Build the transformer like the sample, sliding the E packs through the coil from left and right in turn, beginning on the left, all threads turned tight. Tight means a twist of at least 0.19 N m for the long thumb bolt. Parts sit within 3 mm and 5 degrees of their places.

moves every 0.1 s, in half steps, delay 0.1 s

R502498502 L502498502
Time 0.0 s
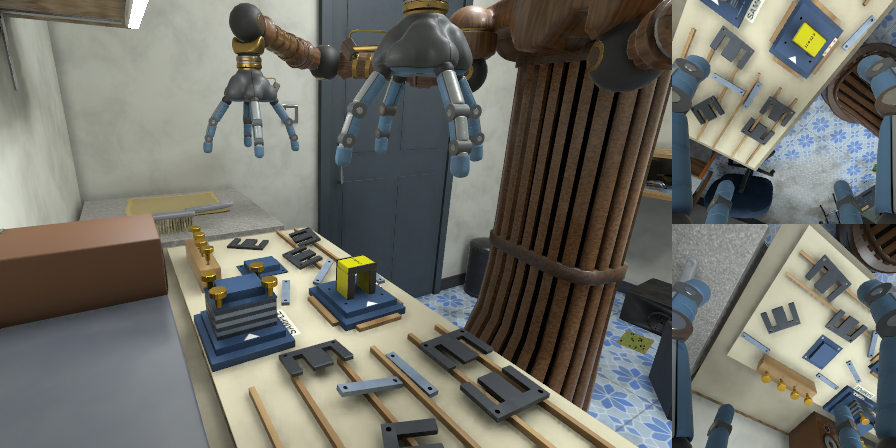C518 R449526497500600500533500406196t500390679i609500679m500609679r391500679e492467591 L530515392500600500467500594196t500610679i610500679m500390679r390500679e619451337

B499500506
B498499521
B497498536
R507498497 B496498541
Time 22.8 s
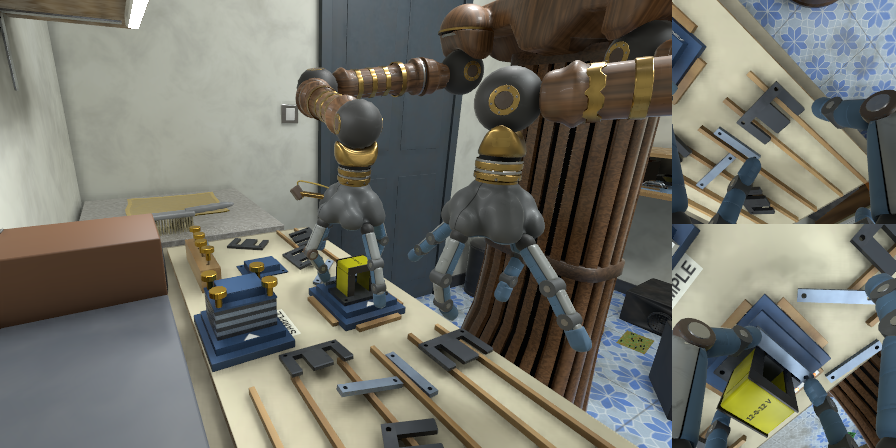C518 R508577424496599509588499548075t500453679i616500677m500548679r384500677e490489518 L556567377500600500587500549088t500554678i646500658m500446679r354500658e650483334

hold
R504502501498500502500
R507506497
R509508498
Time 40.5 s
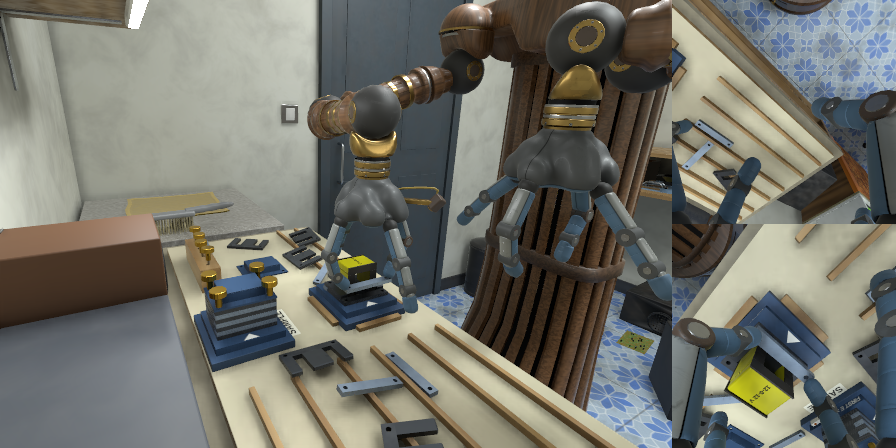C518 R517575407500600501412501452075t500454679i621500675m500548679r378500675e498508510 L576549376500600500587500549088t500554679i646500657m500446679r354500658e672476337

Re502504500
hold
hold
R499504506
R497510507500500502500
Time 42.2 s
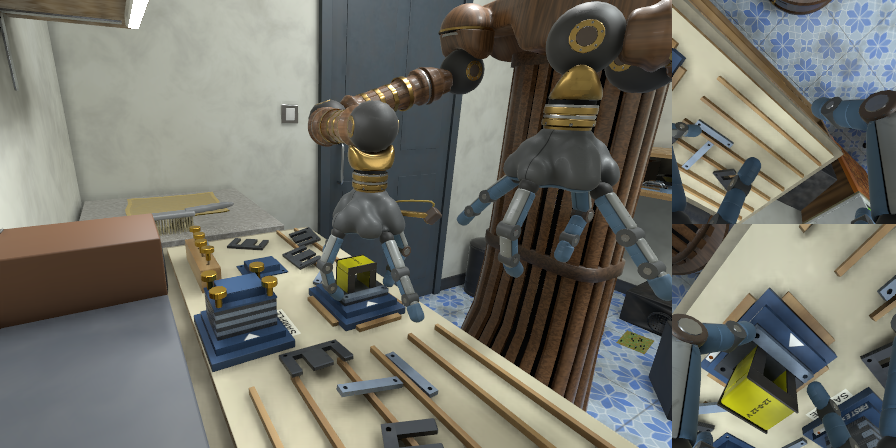C518 R516578408499600500413500452088t500446679i645500658m500554679r354500658e498510511 L576550376500600500587500549088t500554679i646500657m500446679r354500658e672476337

hold
hold
R501482504i502500498
R498464510
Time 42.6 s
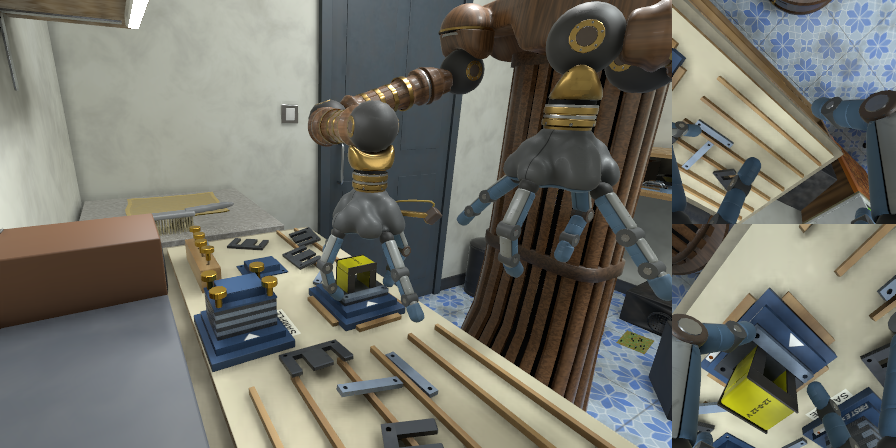C518 R516577408499600500413500452088t500446679i643500660m500554679r354500658e497509511 L576550376500600500587500549088t500554679i646500657m500446679r354500658e672476337

R491446525500504500500e484476517
R483440548500508500500e477474536
R469456578500514500500e473490568
R460482604500518500500e474508595
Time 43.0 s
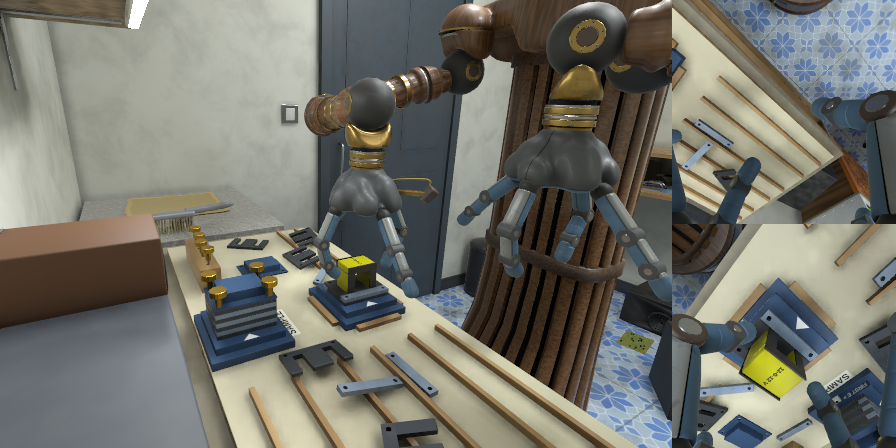C518 R512566418499600500410499457088t500446679i644500660m500554679r354500658e492505521 L576550376500600500587500549088t500554679i646500657m500446679r354500658e672476337

R455496618500520498500e477516608
R453500619500520498500e483514611
R449502616502520498500
R446502614502522498500
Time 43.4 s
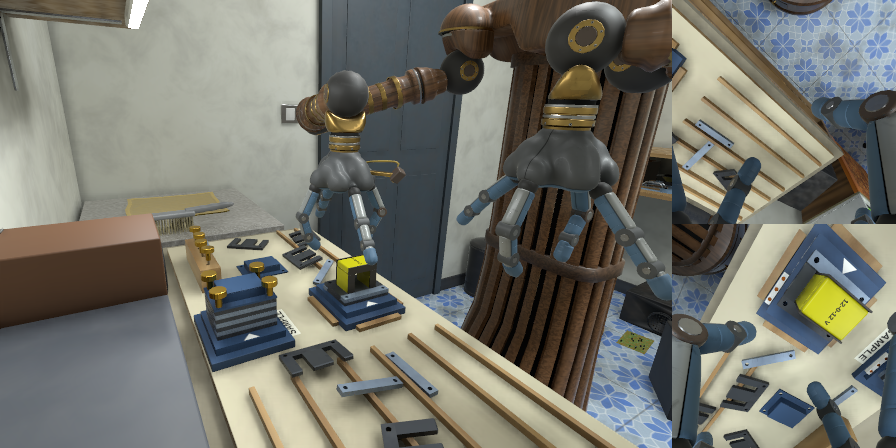C518 R503565440499600499405499469088t500446679i644500660m500554679r354500658e488509546 L576550376500600500587500549088t500554679i646500657m500446679r354500658e672476337

R437506606502522498500e501508600
R426510600502520498500
R414514589502518500500
R405518580502518500500e510504565
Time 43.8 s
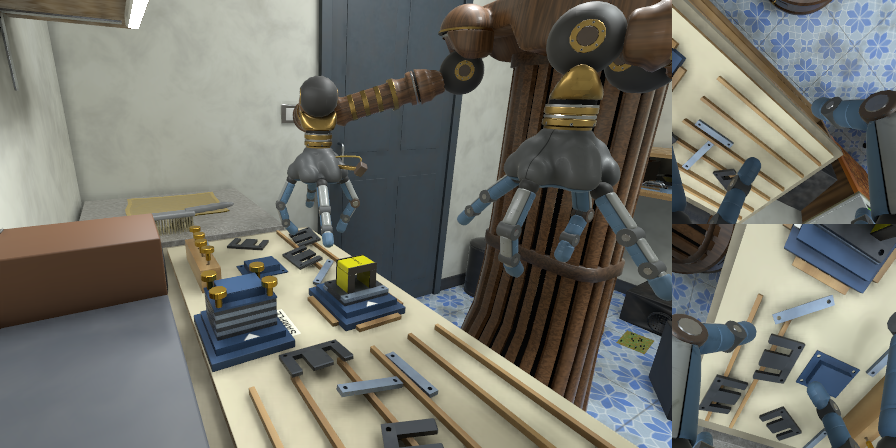C518 R487567462500600499401500484088t500446679i644500660m500554679r354500658e490511568 L576550376500600500587500549088t500554679i646500657m500446679r354500658e673476337

R401518573502520500500e508496554
R399520568500520500500e508496544
R399520568500518500500e507498536
R399520568502516502500e506498530
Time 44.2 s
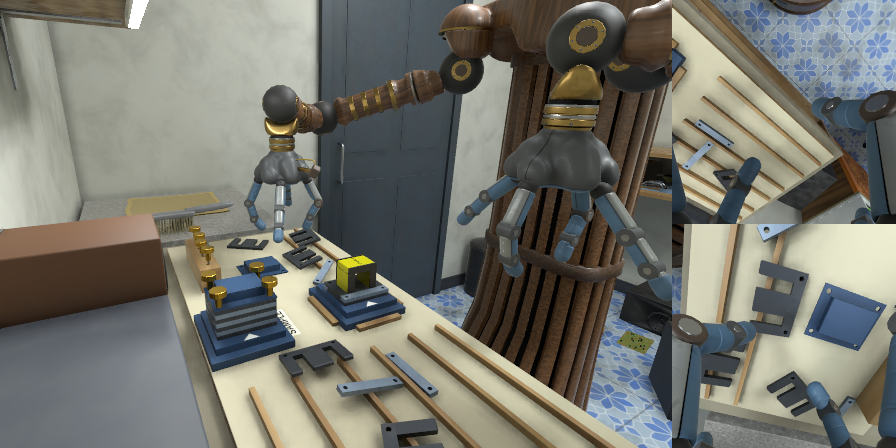C518 R465572477501600500400501499088t500446679i644500660m500554679r354500658e492511579 L576550376500600500587500549088t500554679i646500657m500446679r354500658e673476337

R404520565502516502500e504498521
R416522557500516502500e503498515
R446526538500510502500
R479530516
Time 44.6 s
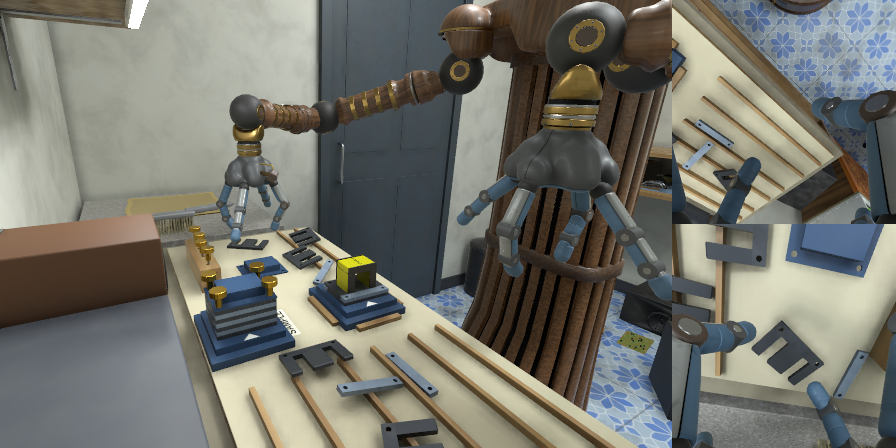C518 R445577490501600500401501511088t500446679i644500660m500554679r354500658e493511583 L576549376500600500587500549088t500554679i646500657m500446679r354500658e673476337

R497520504
hold
hold
hold
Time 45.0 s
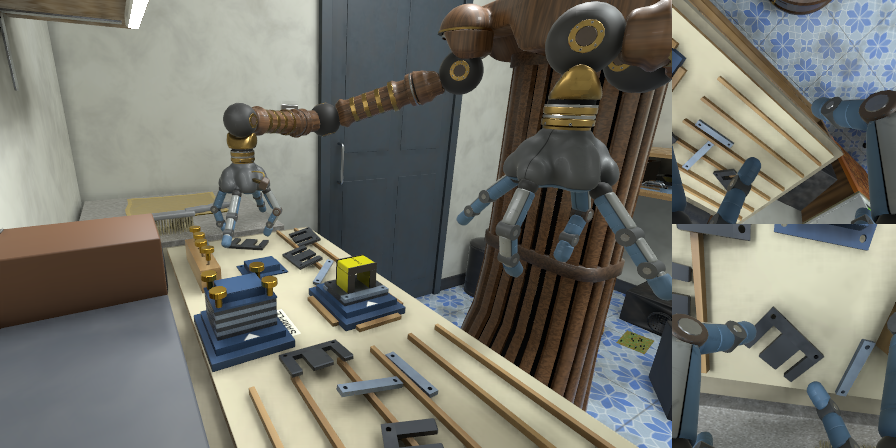C518 R443580491500600500401500511088t500446679i644500660m500554679r354500658e493512583 L576550376500600500587500549088t500554679i646500657m500446679r354500658e672476337

hold
hold
hold
R502500500
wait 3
R502510502
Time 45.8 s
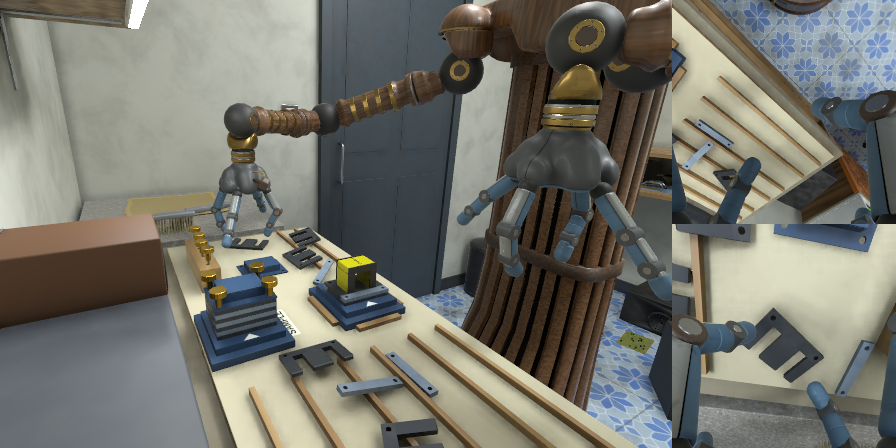C518 R444580491500600500401500511088t500446679i644500660m500554679r354500658e493512583 L576550376500600500587500549088t500554679i646500657m500446679r354500658e672476337

R499522504
R499528504
R499524504
R502512502
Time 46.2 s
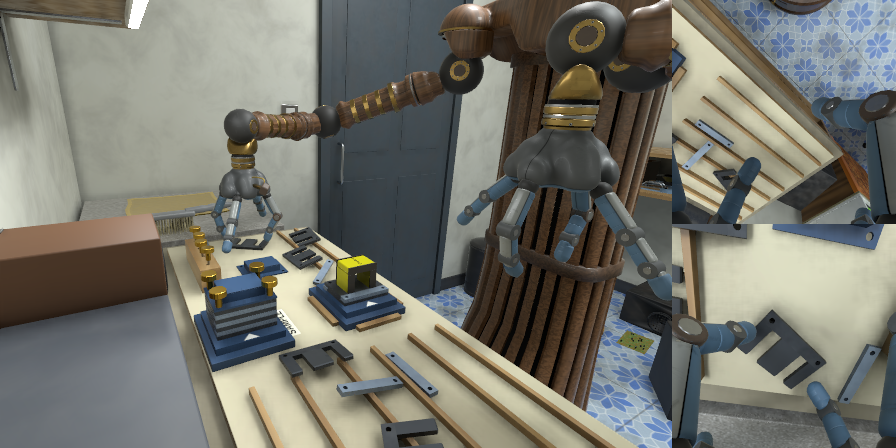C518 R443586491500600500401500511088t500446679i644500660m500554679r354500658e494515583 L576550376500600500587500549088t500554679i646500657m500446679r354500658e672476337

hold
Rt500502500i502500498m500498500
Rt500508500m500492500
Rt500511500m500488500
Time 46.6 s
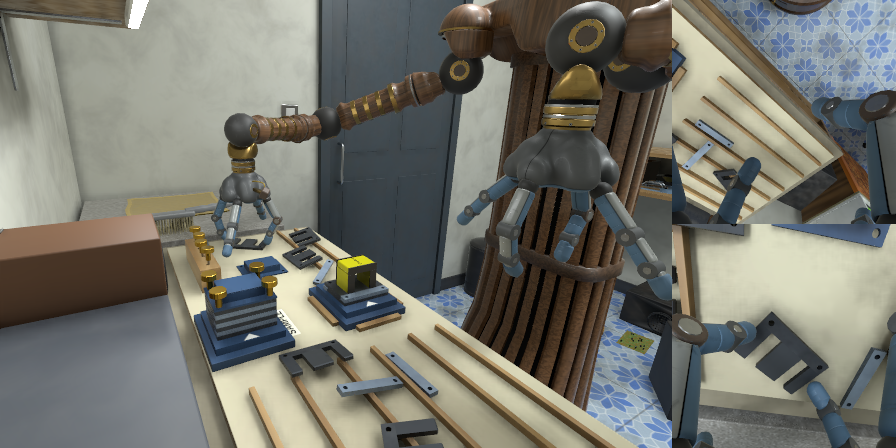C518 R443586491500600500401500511083t500449679i643500660m500552679r354500658e494515583 L576550376500600500587500549088t500554679i646500657m500446679r354500658e672476337

Rt500511500i503500497m500488500
Rt500505499i503500498m500492498r501500501
Rt500516493i499500500m500476490r505500504
Rt500527488i495500504m500461481r508500506
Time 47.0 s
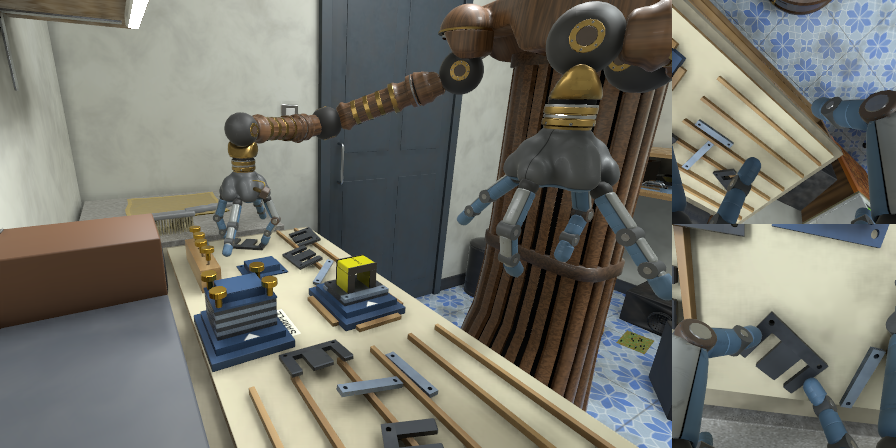C518 R443586491500600500401500511075t500453679i643500660m500548680r355500658e494515583 L576550376500600500587500549088t500554679i646500657m500446679r354500658e672476337

Rt500529486i492500506m500458478r508500506
Ri492500506m500458479r508500506
Ri492500506r508500505
Ri492500505r508500505
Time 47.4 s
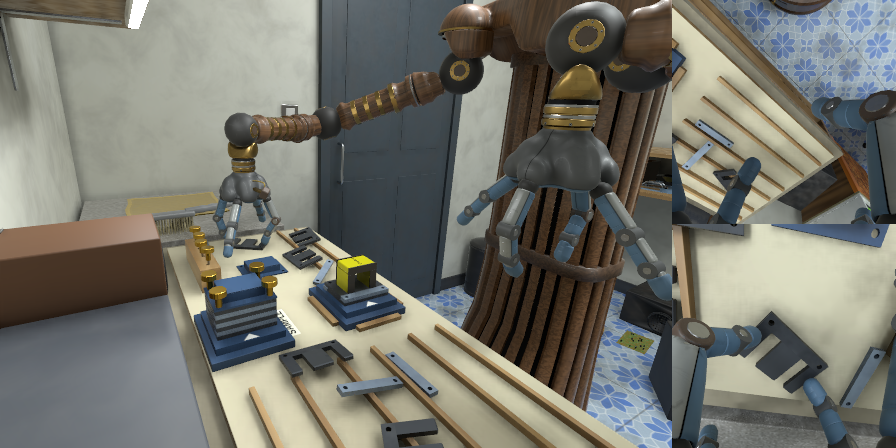C518 R443586491500600500401500511075t500453679i635500666m500547679r365500665e494515583 L576550376500600500587500549088t500554679i646500657m500446679r354500658e672476337

Ri492500505r508500505
Ri492500505r506500504
Ri492500505r506500504
Ri492500504r506500504
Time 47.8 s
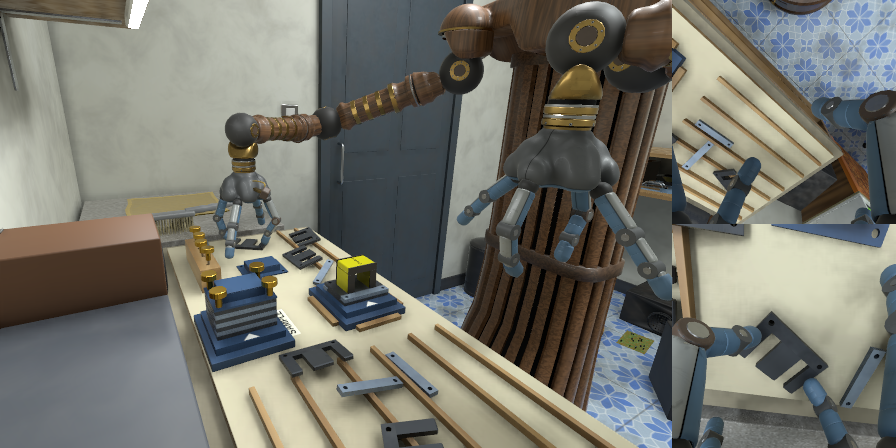C518 R443586491500600500401500511075t500453679i624500673m500547679r374500671e494515583 L576550376500600500587500549088t500554679i646500657m500446679r354500658e672476337

R502498502r507500504
R502496502i496500502r507500504
R502492502i496500502r506500503
R502486502
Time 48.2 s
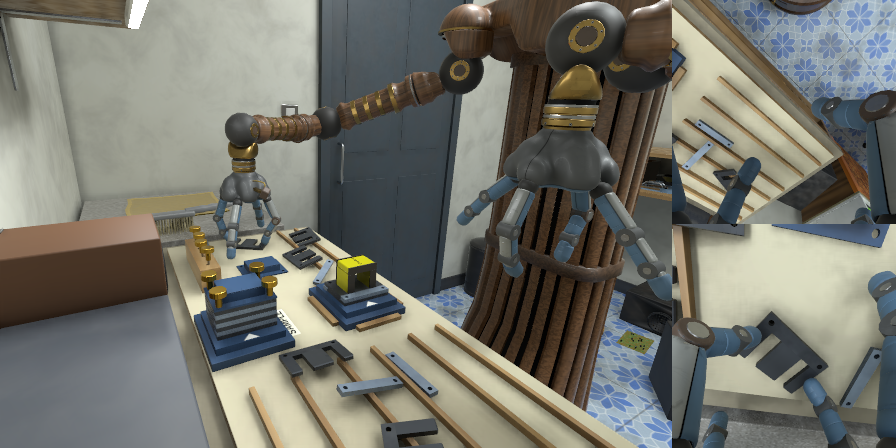C518 R443586491500600500401500511075t500453679i618500676m500548679r381500676e494515583 L576550376500600500587500549088t500554679i646500657m500446679r354500658e672476337

R502480500
R507474497e493484495
R515466487500498500500e490482490
R534462460500492500500e488486475
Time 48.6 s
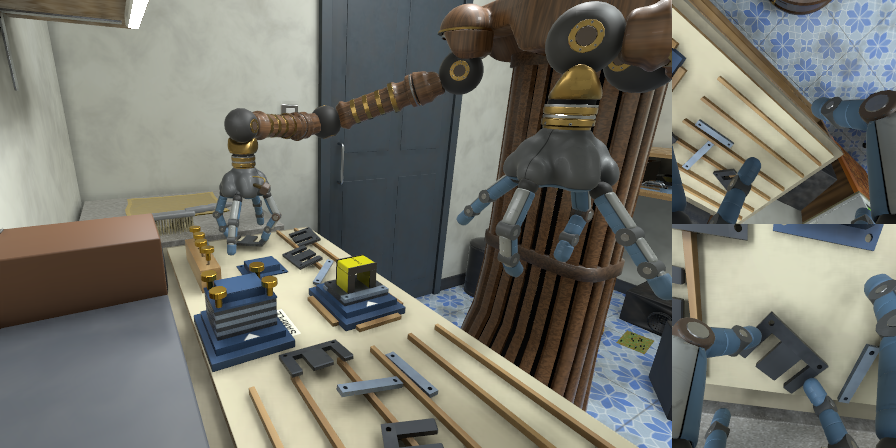C518 R444582491500600500401500511075t500453679i616500677m500548679r384500677e493512583 L576549376500600500587500549088t500554679i646500657m500446679r354500658e673476337

R558462434500486500500e486488459
R571458418500484500500e484486448
R576458413500484500500e483486440
R576456413500482500500e483484431
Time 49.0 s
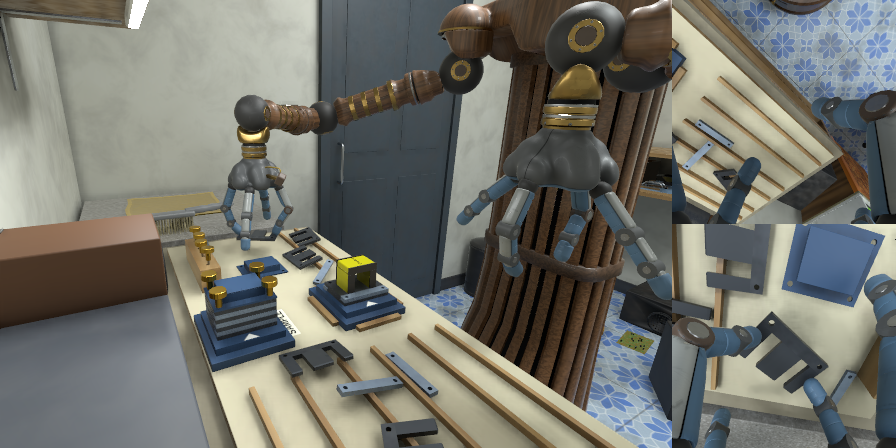C518 R457573475500600500400500501075t500453679i616500677m500548679r384500677e490510573 L576550376500600500587500549088t500554679i646500657m500446679r354500658e672476337

R575458415500482498500e485484428
R578460413498482498500e488484422
R578462413498482500500e491484419
R578468413500482500500e494484415
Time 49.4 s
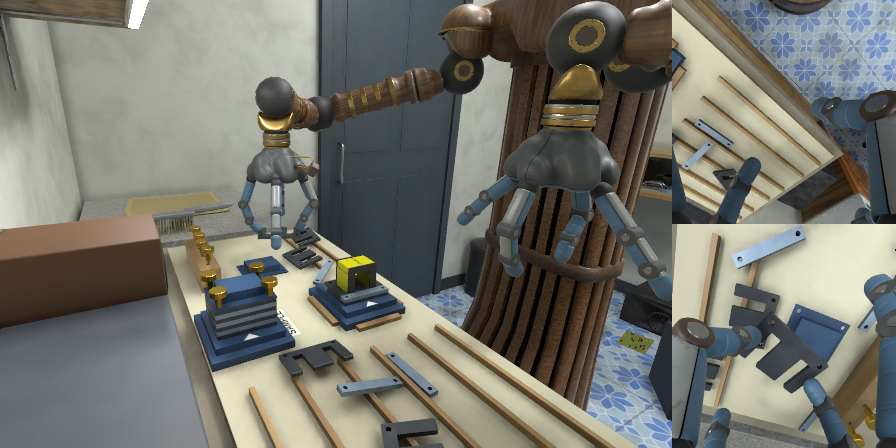C518 R474565456500600500401500487075t500453679i616500677m500548679r384500677e487506556 L576550376500600500587500549088t500554679i646500657m500446679r354500658e672476337

R578474411500482500500e499486410
R579482409498482500500e505492409
R579490409498482500500e510492406
R581494410498482500500e515494403
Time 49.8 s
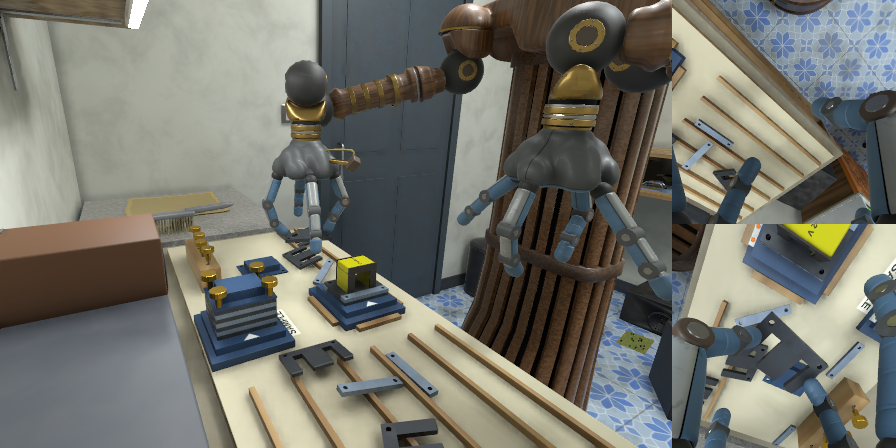C518 R493560433500600501404500472075t500453679i616500677m500548679r384500677e488503536 L576550376500600500587500549088t500554679i646500657m500446679r354500658e672476337

R581496410498482500500e521494402
R581496410498482500500e525490401
R580498412498482500500e531492400
R577506415498482500500e537498405
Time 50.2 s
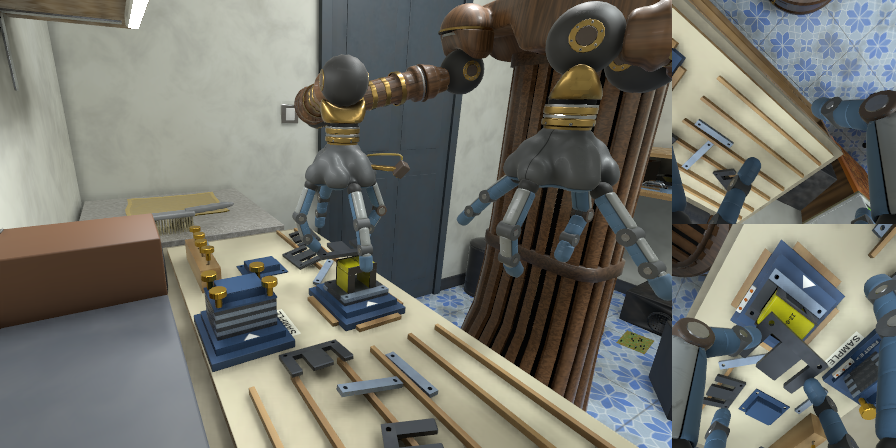C518 R511560412500600501409500459075t500453679i616500677m500548679r384500677e493501514 L576550376500600500587500549088t500554679i646500657m500446679r354500658e672476337

R568518423498484500500e539502416
R541542455498490500500e528514450
R514558489
R499554506
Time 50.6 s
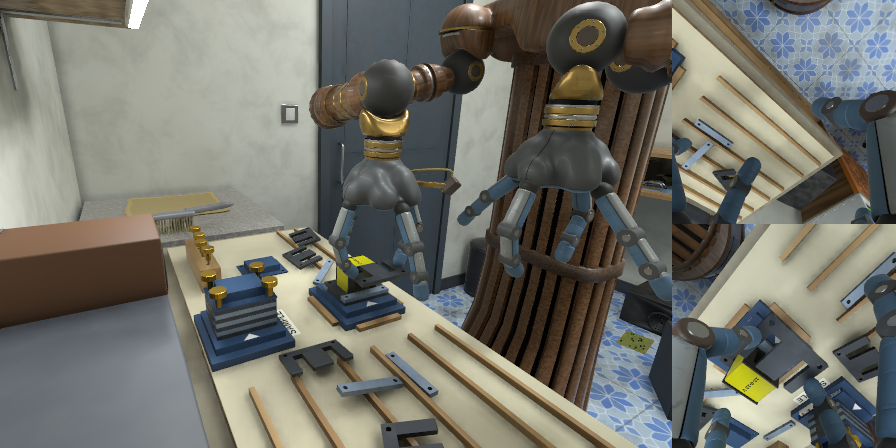C518 R521567401500600501413501452075t500453679i616500677m500548679r384500677e500504503 L576550376500600500587500549088t500554679i646500657m500446679r354500658e672476337

R497536507
R499516504
hold
hold
